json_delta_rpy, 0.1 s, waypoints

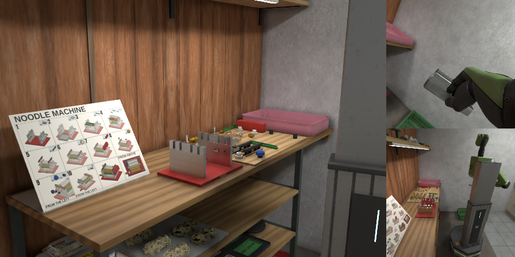R 401 -283 150, 37 3 -93, 93 -2 37, 0, tips 15 39 124, 24 53 126, 5 53 125, -10 43 55. Base. Camera -1184 63 469, 89 40 -22, 41 -91 0

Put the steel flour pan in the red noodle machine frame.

{"arm": {"position": {"x": -2.2, "y": 0.2, "z": 1.1}, "rotation": {"roll": 0.4, "pitch": -0.5, "yaw": -0.4}, "grip": 0.01, "thumb": {"thumb_x": 2.2, "thumb_y": 13.9, "thumb_z": -5.0}, "index": {"index_x": -2.0, "index_y": -8.4, "index_z": -3.2}, "middle": {"middle_x": -0.2, "middle_y": -7.8, "middle_z": -4.5}, "ring": {"ring_x": 0.0, "ring_y": 0.0, "ring_z": -0.1}}, "base": {"forward": -34.4, "left": 0.0, "turn_left": 0.1}}
